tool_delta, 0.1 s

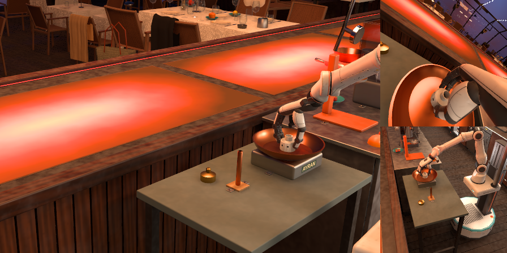R 400 750 1851, -1 100 0, -63 0 78, 50, tips 22 30 177, 34 102 178, 9 101 178, -14 60 79, -31 59 72. Base. Camera 1673, 1 36 93, 100 -3 0

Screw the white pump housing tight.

R499499500500499513485t500513497i499490498m499491497r500500500l501500500 B500500500
